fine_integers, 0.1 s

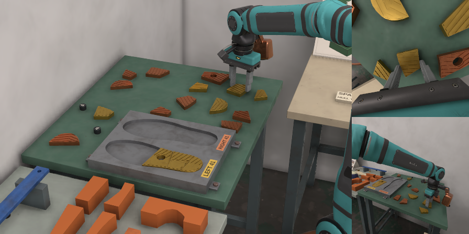R 511 -286 21, 0 0 -100, 98 -19 0, 49. Camera -86 1304 930, 40 -76 -52, -89 -46 -1
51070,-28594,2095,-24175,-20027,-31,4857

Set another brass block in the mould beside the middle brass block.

51181,-28179,2756,-24076,-20122,-29,3873
